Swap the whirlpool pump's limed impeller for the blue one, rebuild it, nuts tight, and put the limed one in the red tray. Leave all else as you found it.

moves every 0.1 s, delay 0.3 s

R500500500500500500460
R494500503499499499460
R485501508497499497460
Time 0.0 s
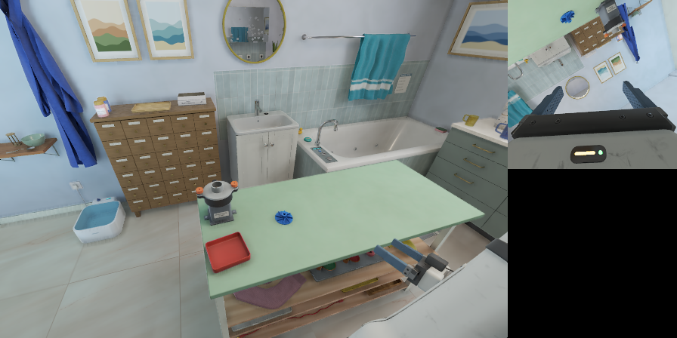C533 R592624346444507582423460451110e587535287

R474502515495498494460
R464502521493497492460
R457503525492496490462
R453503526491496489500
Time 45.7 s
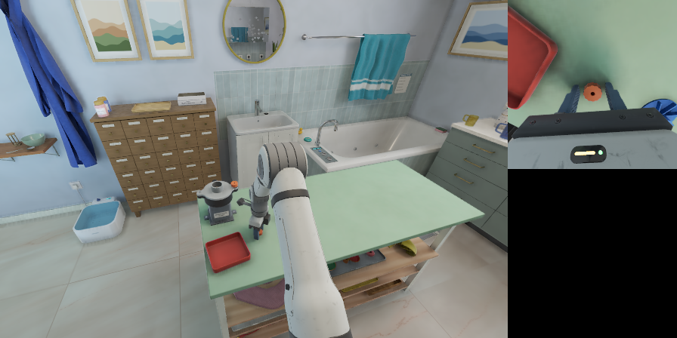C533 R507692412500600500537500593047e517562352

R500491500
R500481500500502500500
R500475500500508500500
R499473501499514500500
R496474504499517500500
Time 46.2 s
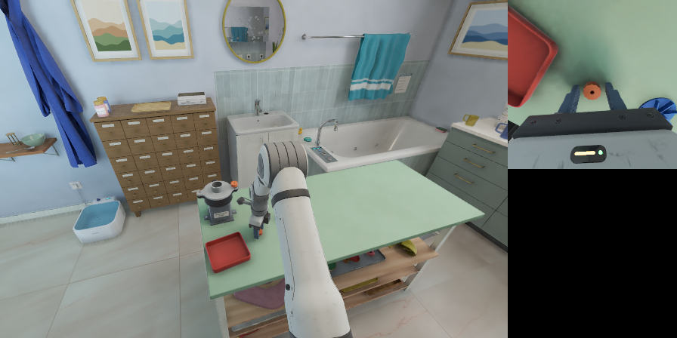C533 R507688412500600500538500593047e517560350

R493475508500518500500
R491475511500518500500
R490476513500518500500
R489477514500518500500
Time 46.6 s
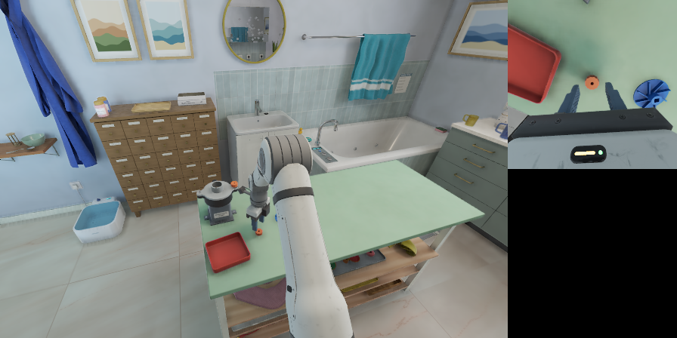C533 R506677414500600499559501581047e517555346

R489477514500518500500
R490476513500518500500
R490476513500518500500
R489477514500518500500
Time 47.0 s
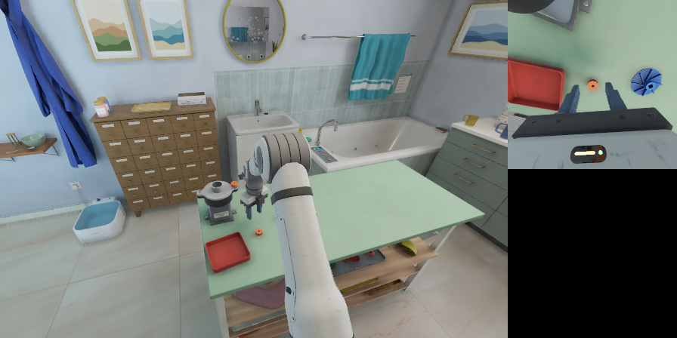C533 R502667419500600499577500564047e516554345

R489477514500518500500
R489477514500518500500
R490477513500518500500
R490477513500518500500
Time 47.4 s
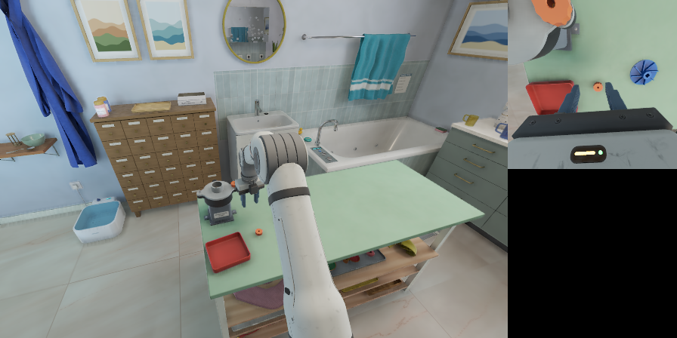C533 R497656426500600499593500537047e514554345

R489477514500518500500
R488479515500518500500
R487483515501518500500
R487487517501518500500
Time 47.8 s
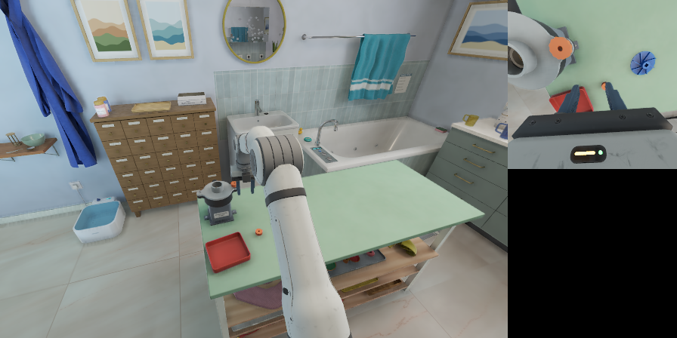C533 R492645432500600499599500510047e512556346

R486490519500518500500
R485495520500518500500
R484500520500518500500
R487506515500517500500
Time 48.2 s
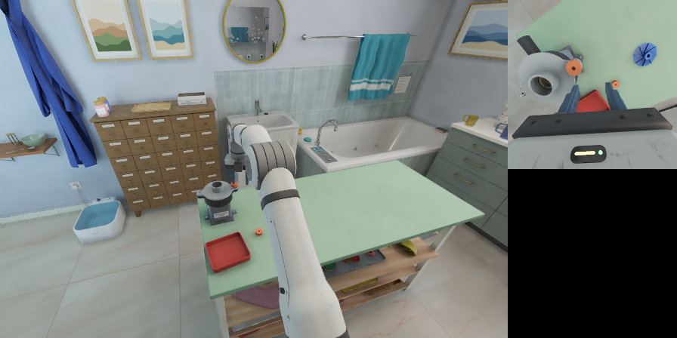C533 R487639438500600500599500486047e510560349

R492511510500515500500
R497511505500511500500
R499509501500510500500
R500505500501525500500
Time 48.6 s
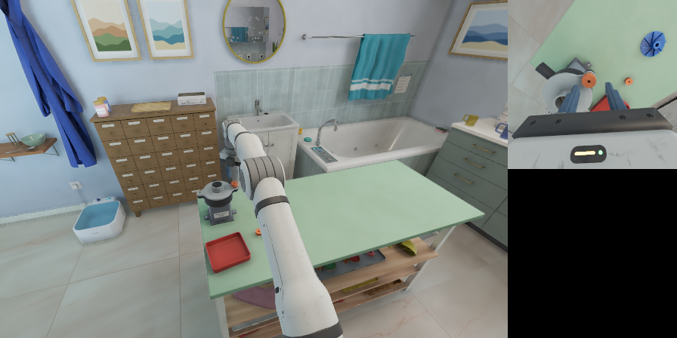C533 R481641445501600499592499461047e506574356

R500502500501542500500
R500500500500550500500
R500500500500551500500
R500499500500551500500
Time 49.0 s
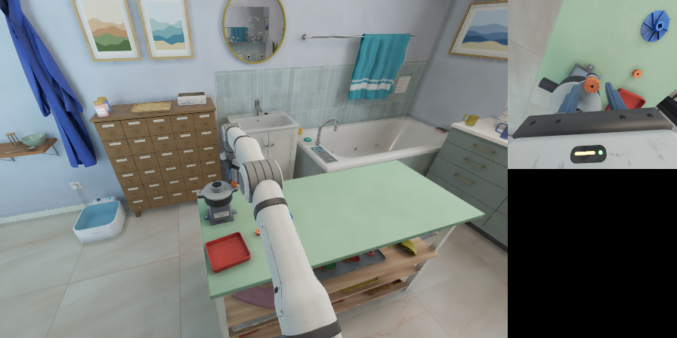C533 R480644446501600500568499427047e505577357

R500499499500551500500
R501500500500552500500
R500500500500552499500
R500499500500551499500
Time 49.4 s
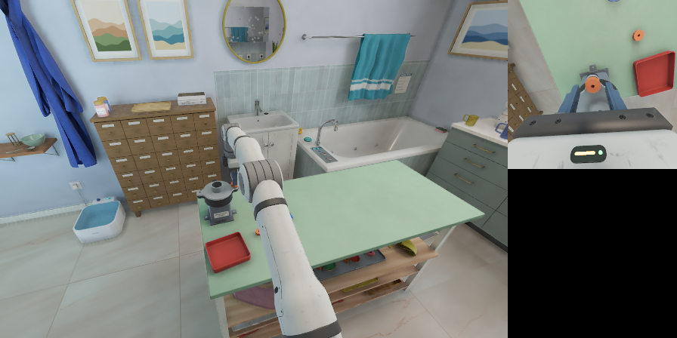C533 R480644446500600499508499400047e505577357

R500499500501547500500
R501500500501530500500
R500500499500511500500
hold
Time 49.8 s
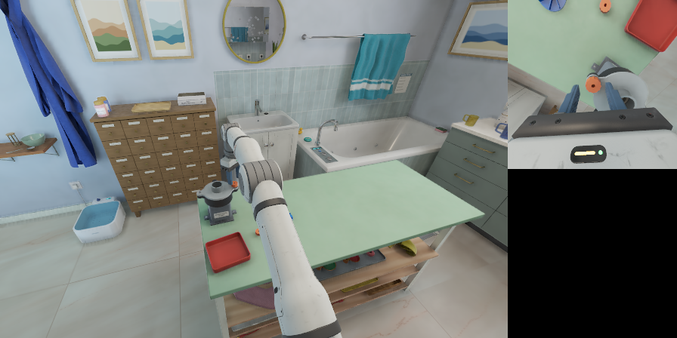C533 R481644446501600499430500429047e505577357

hold
R500500500500502500500
R500502500500506500500
R499503499500509500500
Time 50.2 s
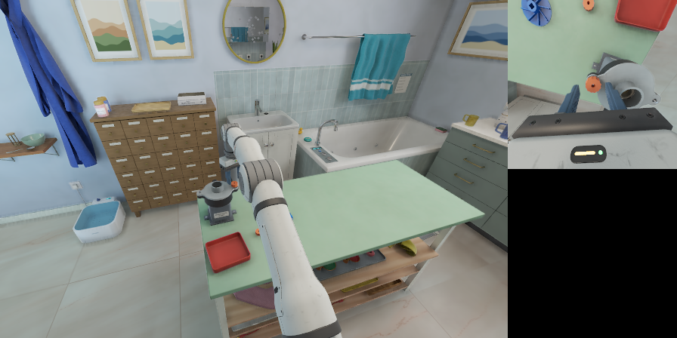C533 R480644446501600499423500436047e505577357

R499504499500510500500
R499505499500509500500
R499508499500508500500
R499510500
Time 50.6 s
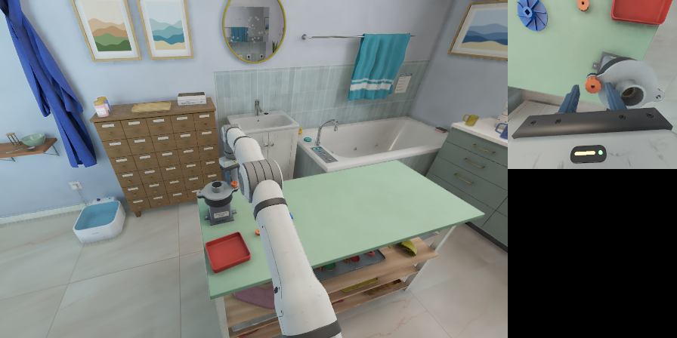C533 R480645446501600499417500444047e505577357

R500510500
hold
hold
R500500500
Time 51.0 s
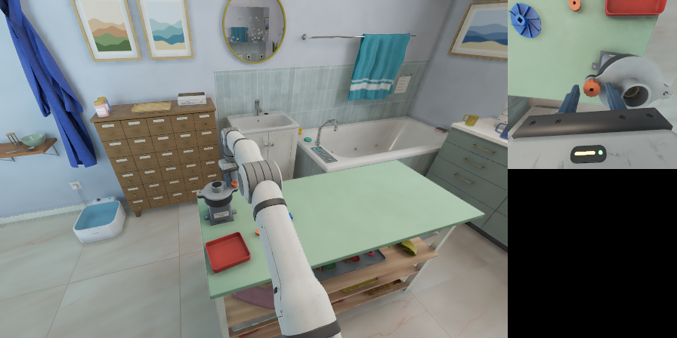C533 R480649446501600499412500452047e505578357

R500500500
R500500500500500500460
R500499499500501500460
R500500499500501500460
R500500500500500500460
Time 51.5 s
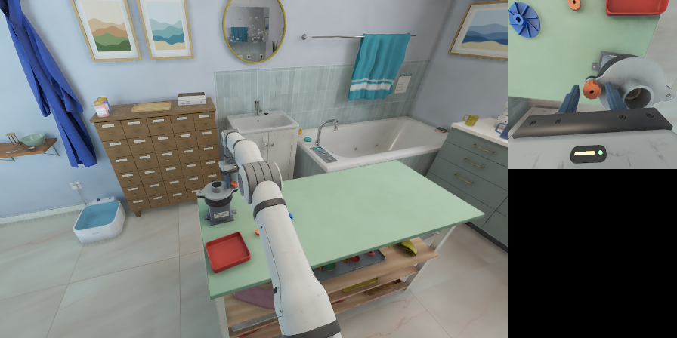C533 R480650446501600499413500452047e505578358

hold
hold
R499500500500496500500
R499500500500476500500
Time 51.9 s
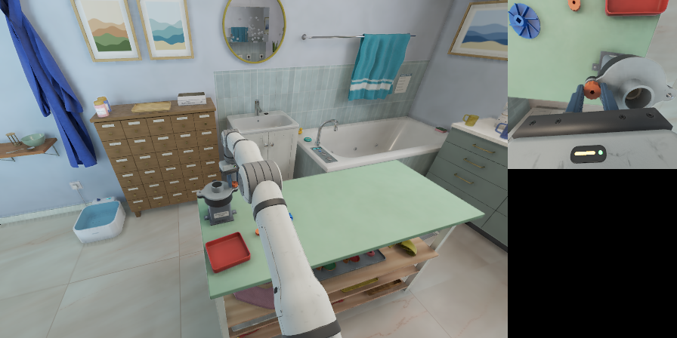C533 R480650446501600499412500452029e504578358

R499500500500456500500
R499500500500447501500
R499500500500444501500
R499500500500444501500
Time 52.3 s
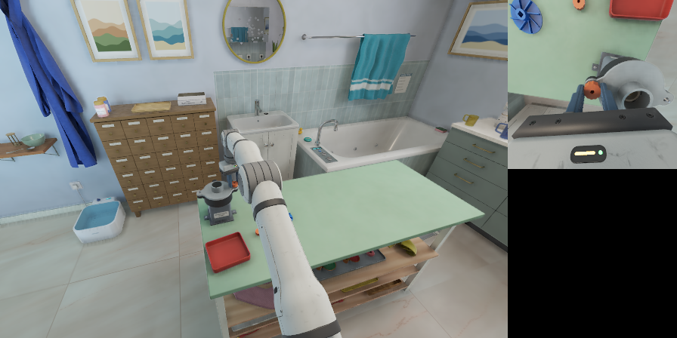C533 R480650446501600499420500440029e504578358

R499500499499445501500
R499500499499445501500
R499500499499444501500
R499500499499444500500
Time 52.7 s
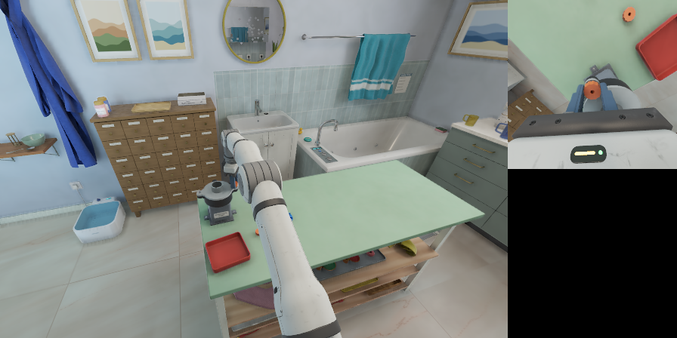C533 R480650446501600500500500400029e504578357

R499500499499445500500
R499500499499445500500
R499500499499444500500
R500500499499444500500
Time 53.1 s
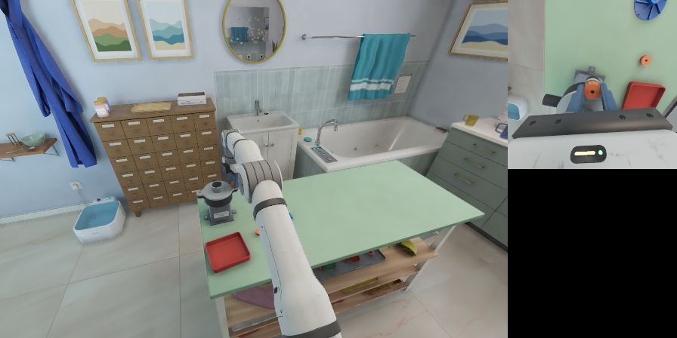C533 R480650446501600500567500425029e505577357

R500500499499445500500
R500500499499445499500
R500500499499444499500
R500500499499444499500
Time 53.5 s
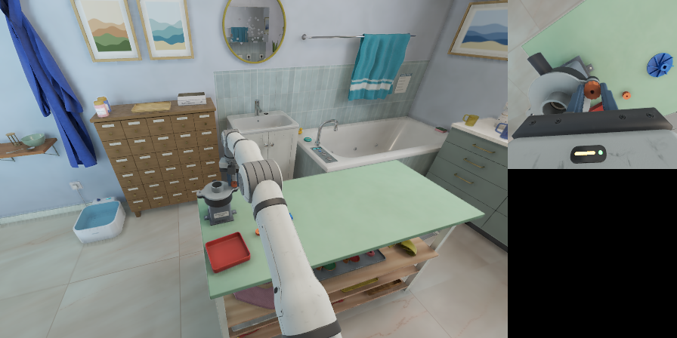C533 R480650446500600500600500500029e505577357

R500500499500445499500
R500500499500445499500
R500500499500445499500
R500500499500445499500
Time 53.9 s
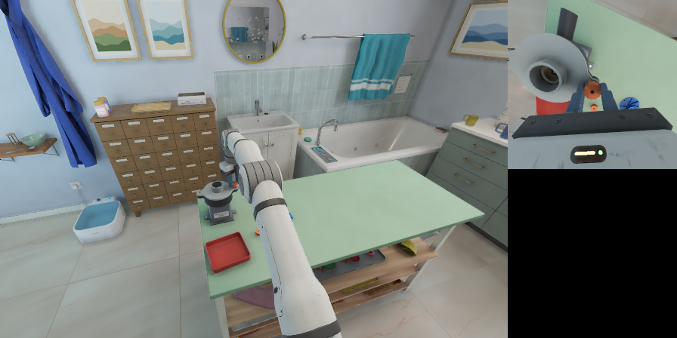C533 R480650446500600500567501574029e505578357

R500500499500445500500
R500500499501444500500
R500500499501444500500
R500501499500445500500
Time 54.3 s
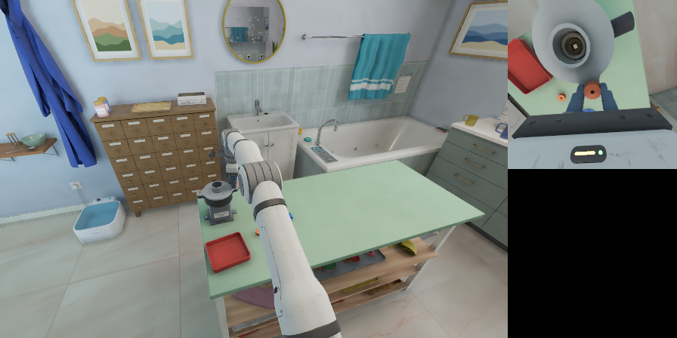C533 R480650446500600499480501598029e505578358

R500501499500445501500
R500501499500445501500
R500501499500449501500
R500501499500468501500
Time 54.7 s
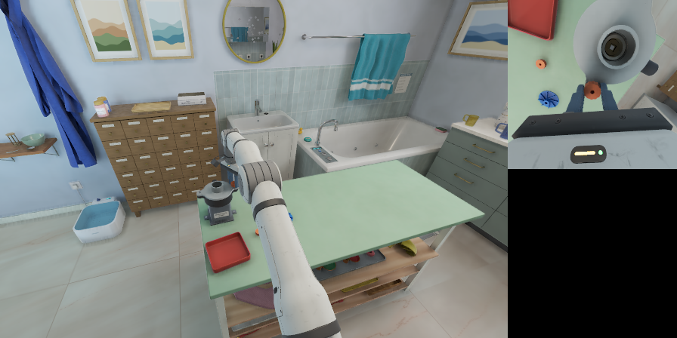C533 R480650446501600499414501551029e504578358

R500501499500488501500
hold
hold
R500501499500501501513
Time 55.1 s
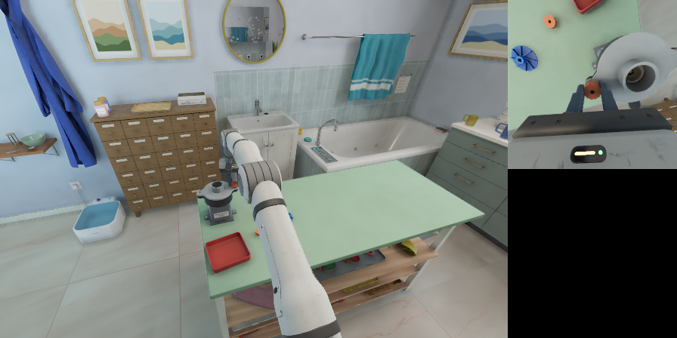C533 R480650446501600499400501495029e504578357

hold
hold
hold
R500499500500504500500
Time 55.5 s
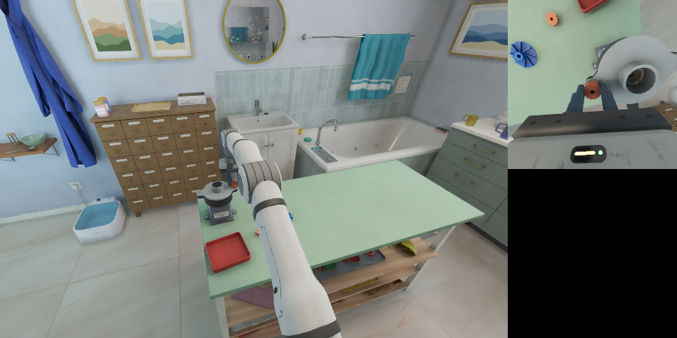C533 R480650446501600499400501493030e504578357

R500499500500523500500
R500499500500544500500
R500499500500554500500
R500500500500555500500
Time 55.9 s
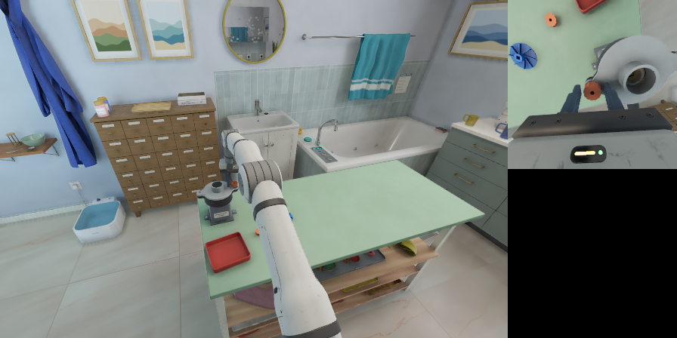C533 R480650446501600499400501496042e505578357

R500500500500555500500
R500500500500555500500
R500500500500555499500
R500500500500555499500
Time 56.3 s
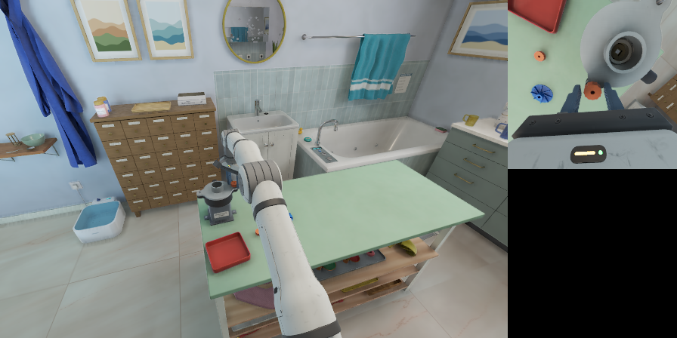C533 R480650446500600499430501571042e505578357

R500500500500555500500
R500499499500556500500
R501499499500556500500
R500500500500555499500
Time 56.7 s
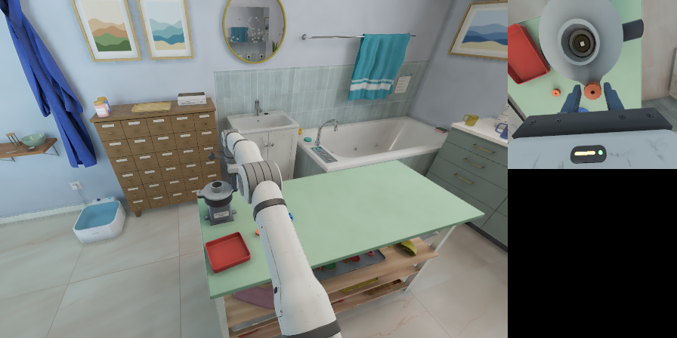C533 R480650446501600499495501600042e505578358

R500500500500555499500
R500500500500555500500
R500499500500555500500
R500499500500555500500
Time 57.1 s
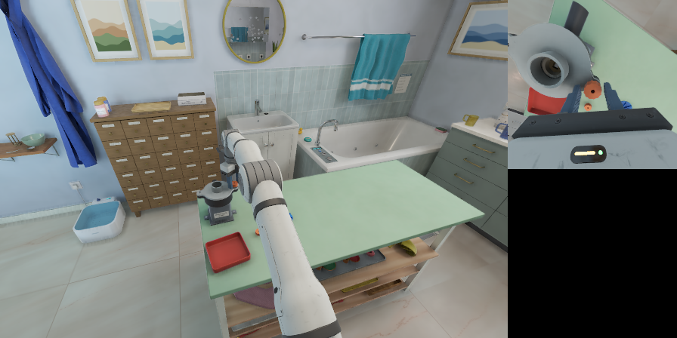C533 R480650446501600499571500570042e505578358

R500500499500555500500
R500500499500555500500
R500499500500555500500
R500500500500555499500
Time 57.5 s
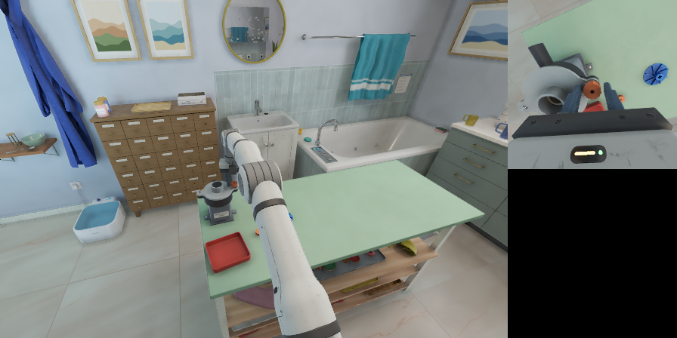C533 R480650446500600499600499494042e505578358

R500500500500556499500
R500500500500556500500
R500499500500555500500
R501500500500555500500
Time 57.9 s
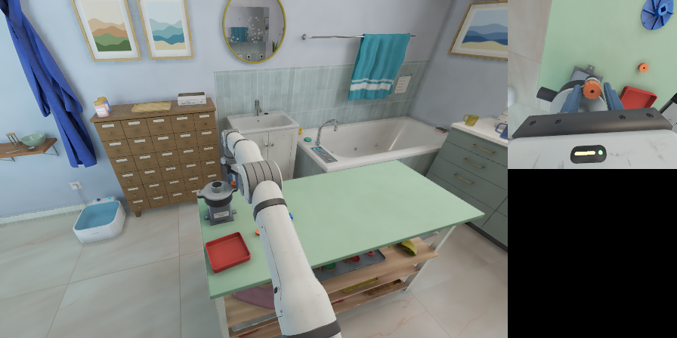C533 R480650446501600499563499422042e505578357

R500500499500555499500
R500500499500555499500
R500499500501555500500
R500499500501551500500
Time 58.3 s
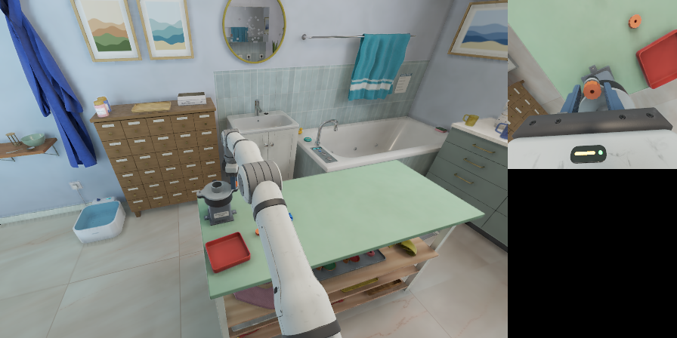C533 R480650446500600499474499403042e505578358

R500499500500532500500
R500500500500512500500
hold
hold
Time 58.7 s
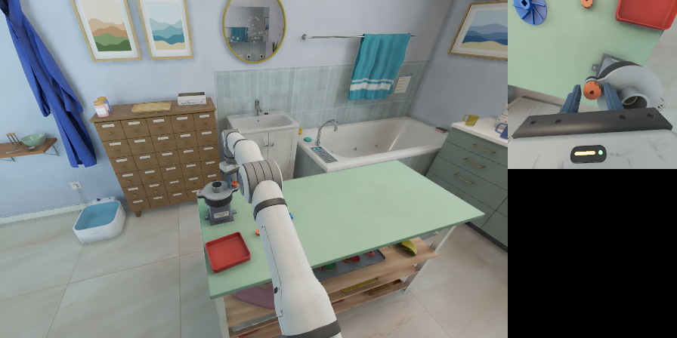C533 R480650446500600499418500443042e505578357

hold
hold
R500500500500499500460
hold
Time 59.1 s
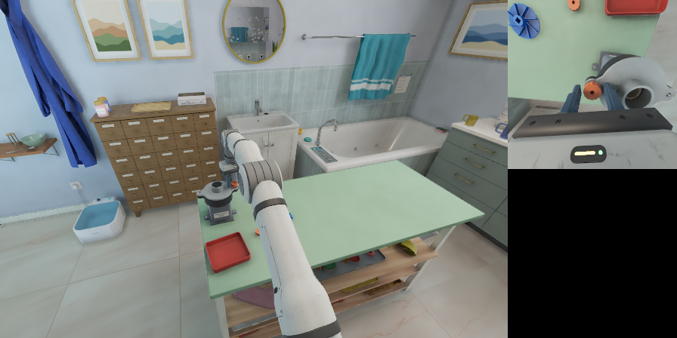C533 R480650446500600499412500452042e505578357

hold
hold
R500499499
hold
R500499499500488500500
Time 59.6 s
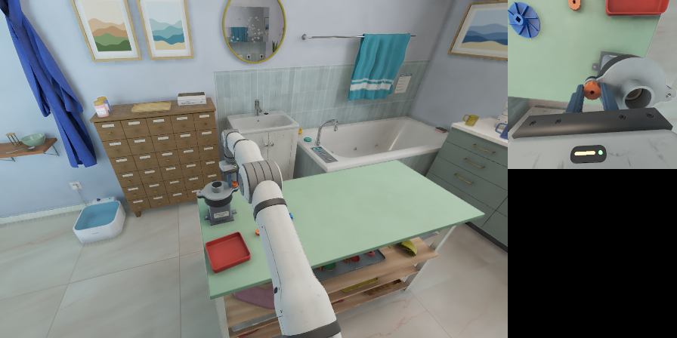C533 R480650446500600499412500452029e505578357

R500499499500466500500
R500499499500450500500
R500499499500445500500
R500499499500445500500
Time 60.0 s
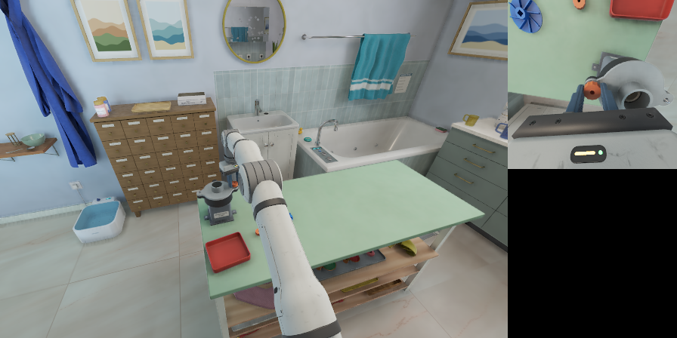C533 R480650446500600499420500440029e505578357

R500499499500445500500
R500499499500444500500
R500499499499444500500
R500499499499445500500
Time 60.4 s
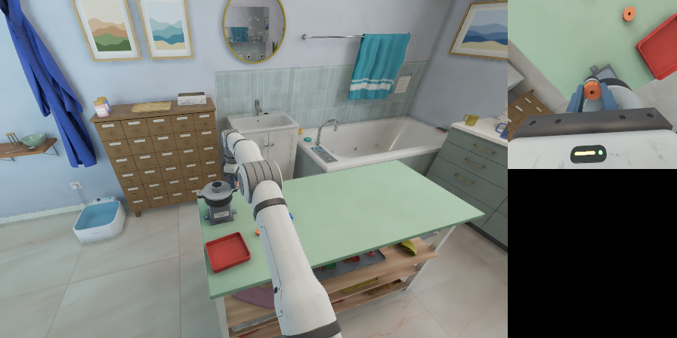C533 R480650446501600500489500401029e505578357

R500499499499445500500
R500499499499444500500
R500499498499444500500
R500499498499445500500
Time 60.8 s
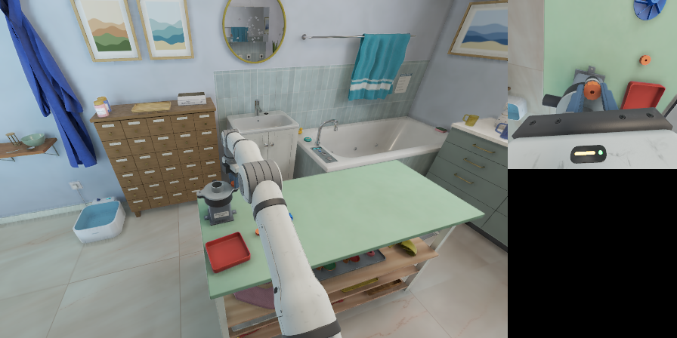C533 R480650446501600500567499425029e505578357

R500499498499445500500
R500499498499445500500
R500499498499445500500
R500499498499445500500
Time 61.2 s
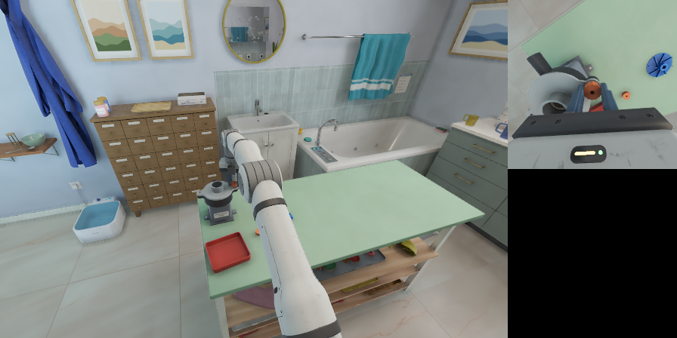C533 R480650446501600500600499500029e505577357

R500499498499444500500
R500499498499444500500
R500499499499445500500
R500499499499445500500
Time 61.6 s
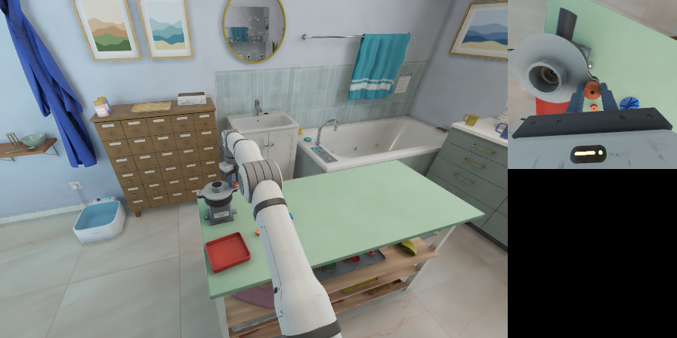C533 R480650446500600500567500574029e505577357

R500499499499445500500
R500499499499445500500
R500499499499445500500
R500499499499444500500
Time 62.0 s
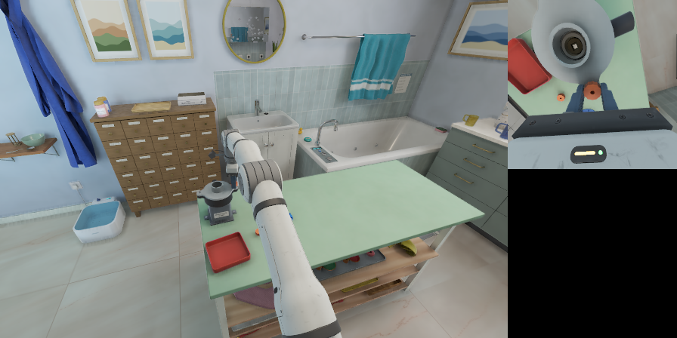C533 R480650446500600500490500600029e505578357

R500499499500444500500
R500499499500445500500
R500499499500445500500
R500499499500457500500
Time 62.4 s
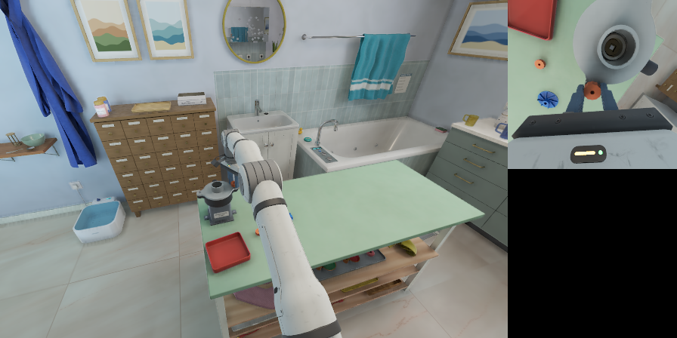C533 R480650446500600500420500559029e505578357

R500499499500479500500
hold
hold
R500499499500500500513
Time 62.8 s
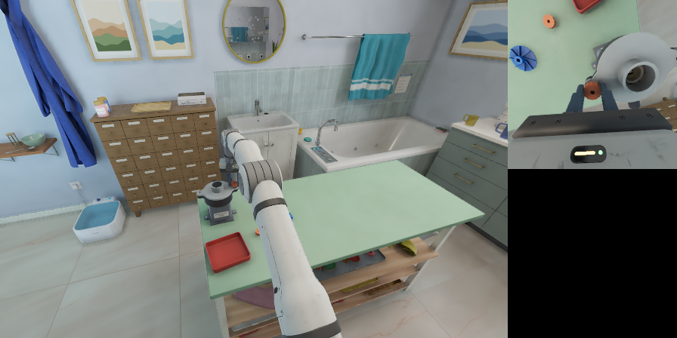C533 R480650446500600500400500495029e505577357

hold
hold
hold
R500500500500504500500
R500500500500524500500
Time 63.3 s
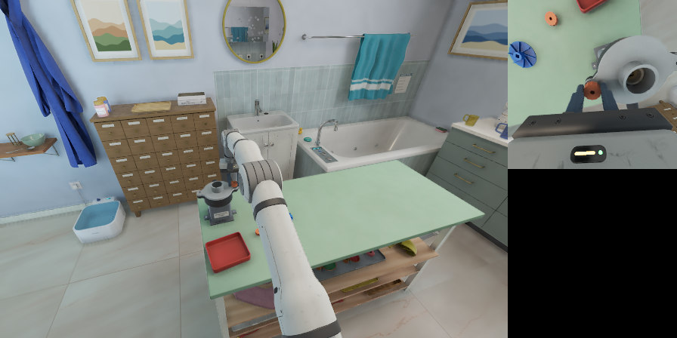C533 R480650446500600499400500493033e505577357

R500500500500544500500
R501500500500553499500
R501500500500555499500
R500500500500556500500
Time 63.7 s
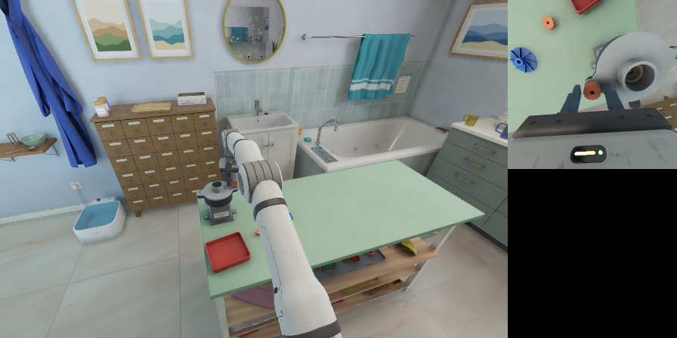C533 R480650446500600500400500508042e505577357

R500499500500556500500
R500499500500555500500
R500500500500555500500
R500500499500555500500
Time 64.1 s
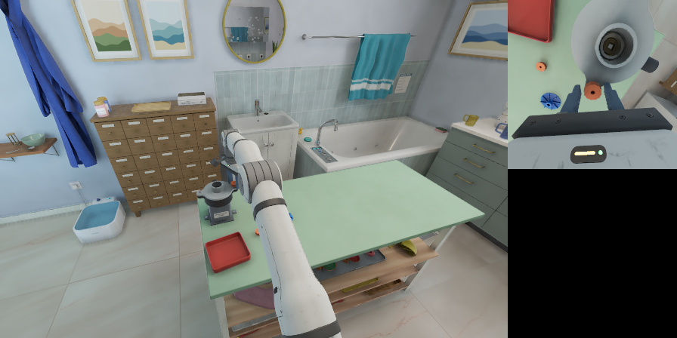C533 R480650446501600499438501578042e505578357

R500500499500555500500
R500499500500555499500
R500499500500555499500
R500500500500555500500
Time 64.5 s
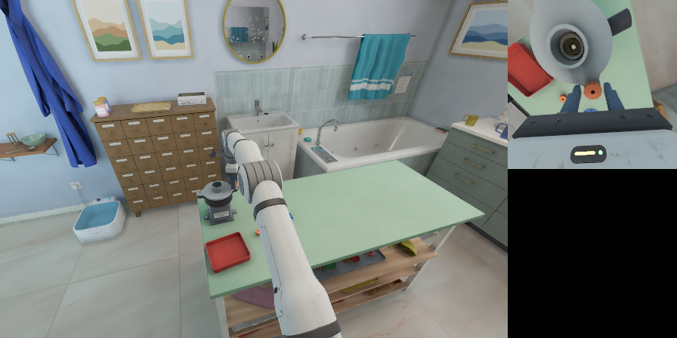C533 R480650446500600499516501599042e505578357

R500500500500555500500
R500500500500556500500
R500500500500556500500
R500499499500555500500
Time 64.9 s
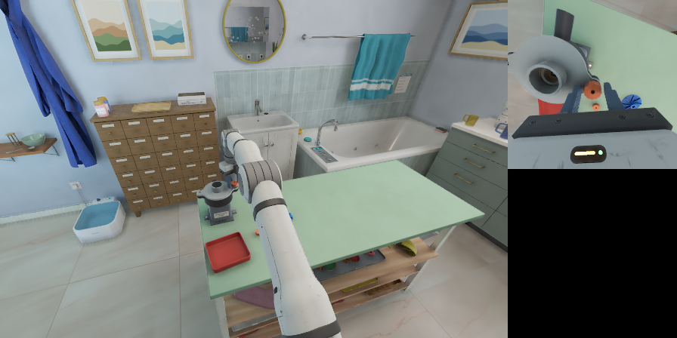C533 R480650446501600499589500545042e505578358

R500499499500555500500
R500500500500555500500
R500500500500555500500
R501499500500555499500
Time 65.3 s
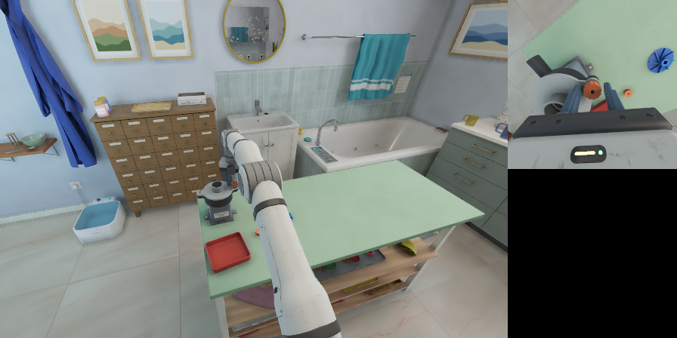C533 R480650446500600499596499474042e505578357

R500499500500555499500
R500500500500555500500
R500500499500555500500
R500500499500556500500
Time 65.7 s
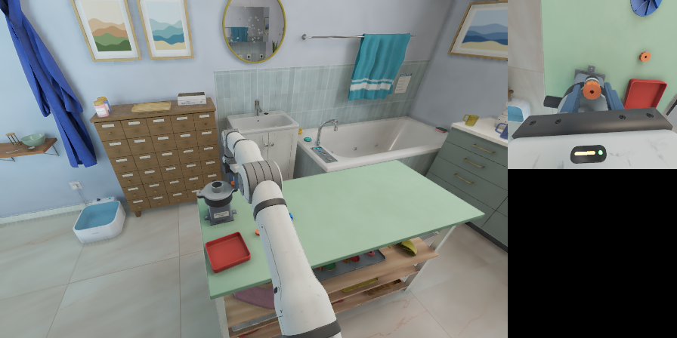C533 R480650446501600499545499411042e505578357

R500500500500556499500
R500499500500555499500
R500500500501551500500
R500500499501532500500
